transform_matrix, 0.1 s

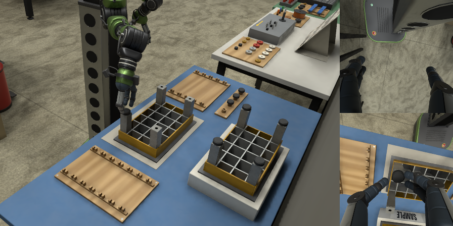R 279 -504 160, 0 0 -100, -11 99 0, 33, tips 0 -26 145, 12 25 147, -12 25 147. L -49 223 78, -10 0 -99, -99 5 10, 126, tips 0 75 145, 12 -74 147, -12 -74 147. Base. Camera 719 -1307 822, -26 76 -60, 92 39 9
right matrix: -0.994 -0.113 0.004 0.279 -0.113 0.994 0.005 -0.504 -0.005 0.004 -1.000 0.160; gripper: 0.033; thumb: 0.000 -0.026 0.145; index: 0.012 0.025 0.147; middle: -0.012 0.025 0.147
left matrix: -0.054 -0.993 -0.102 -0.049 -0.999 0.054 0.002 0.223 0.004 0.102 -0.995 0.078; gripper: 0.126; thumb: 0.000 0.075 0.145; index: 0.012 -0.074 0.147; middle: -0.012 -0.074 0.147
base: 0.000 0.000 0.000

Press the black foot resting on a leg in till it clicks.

right matrix: -0.994 -0.113 0.004 0.279 -0.113 0.994 0.007 -0.504 -0.005 0.006 -1.000 0.161; gripper: 0.025; thumb: 0.000 -0.021 0.145; index: 0.012 0.020 0.147; middle: -0.012 0.020 0.147
left matrix: -0.054 -0.993 -0.103 -0.049 -0.999 0.055 0.000 0.223 0.005 0.102 -0.995 0.078
